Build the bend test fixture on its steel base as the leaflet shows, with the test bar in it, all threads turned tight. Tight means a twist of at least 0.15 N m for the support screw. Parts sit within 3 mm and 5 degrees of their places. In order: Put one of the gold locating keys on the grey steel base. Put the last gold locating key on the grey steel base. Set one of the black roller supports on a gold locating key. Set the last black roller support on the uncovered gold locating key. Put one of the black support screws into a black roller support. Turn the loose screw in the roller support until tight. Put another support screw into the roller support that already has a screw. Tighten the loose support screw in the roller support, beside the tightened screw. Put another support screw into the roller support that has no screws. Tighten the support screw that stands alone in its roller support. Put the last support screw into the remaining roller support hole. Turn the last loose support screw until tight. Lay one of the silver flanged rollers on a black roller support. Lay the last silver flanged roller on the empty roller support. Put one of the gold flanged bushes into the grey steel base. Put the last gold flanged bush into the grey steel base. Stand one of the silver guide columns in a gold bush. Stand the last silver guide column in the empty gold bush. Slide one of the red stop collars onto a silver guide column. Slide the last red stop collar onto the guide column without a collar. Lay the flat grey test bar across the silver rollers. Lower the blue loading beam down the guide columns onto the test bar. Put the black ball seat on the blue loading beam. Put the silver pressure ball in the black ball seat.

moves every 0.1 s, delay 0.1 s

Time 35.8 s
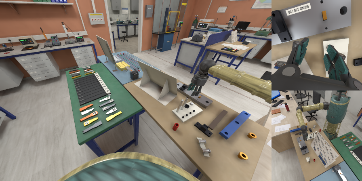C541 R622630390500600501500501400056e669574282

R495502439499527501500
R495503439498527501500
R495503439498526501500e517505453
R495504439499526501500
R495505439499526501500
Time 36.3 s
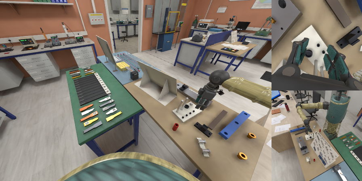C541 R620632354500600501448501415056e682577250

R495507440499526501500
R496509444498525501500e508507454
R496510454498520501500
R497510467499514500500
R498506483499508500500
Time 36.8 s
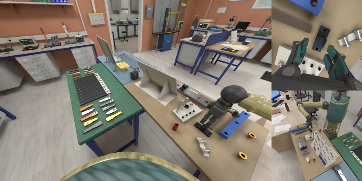C541 R618636328500600501420501441056e685578231

R499502495
hold
hold
R500511500500500500494
R501522500
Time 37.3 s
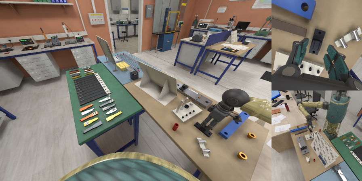C541 R618638326500600501417500444056e686579227

R501526500
R500523500
R499513500
hold
hold
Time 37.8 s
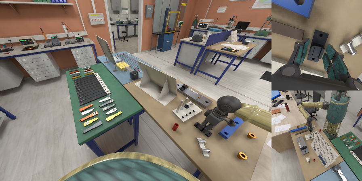C541 R618648326500600500417500444050e686582227

hold
hold
R499500500500500500460
R499500500500500500460
R499500500500500500460
R500500501500500500490
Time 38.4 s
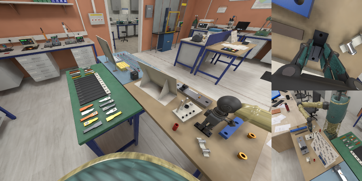C541 R618648326500600500417500444032e686582227

R500500501500500500490
R500500500500500500490
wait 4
R502487506500496500500
R505476514500491500500e499496509
R511471529500482500500e498495519
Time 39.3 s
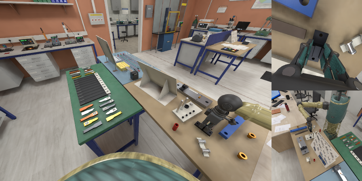C541 R619645328500600500419500441032e685581227

R516472544500472499500
R520479553500467499500
R521487556501465500500
R522493556501464500500e492499538
R523495557501463499500e490502541
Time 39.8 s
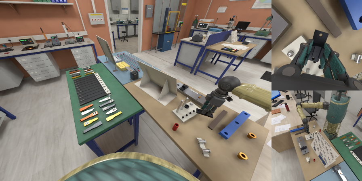C541 R631634356499600500470499405032e682577248

R523497558501463499500
R522497557501464499500
R522498556501464499500
R521499554502465499500
R517502545502471499500e485505534
